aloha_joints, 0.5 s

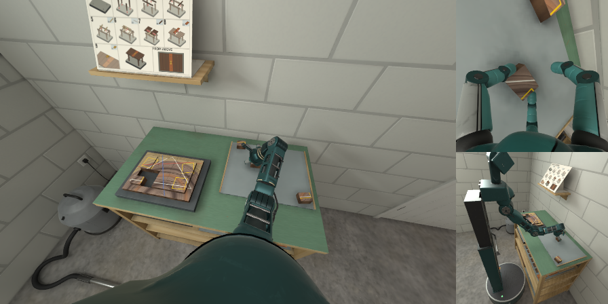R joints 11 39 66 36 -102 44, 667 -35 55, 55 2 -84, 46 -84 28, 68, tips 0 -40 153, 39 23 153, -35 20 153. Torso joints 691. Base. Camera 106 15 733, 64 13 -76, 20 -98 0
[0.199, 0.682, 1.160, 0.626, -1.783, 0.775, 0.46, 0.000, -0.040, 0.153, 0.039, 0.023, 0.153, -0.035, 0.020, 0.153, 0.691, 0.000, 0.000, 0.000]

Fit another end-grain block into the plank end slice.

[0.199, 0.682, 1.159, 0.626, -1.783, 0.775, 0.35, 0.000, -0.032, 0.151, 0.039, 0.023, 0.153, -0.025, 0.015, 0.151, 0.691, 0.000, 0.000, 0.000]
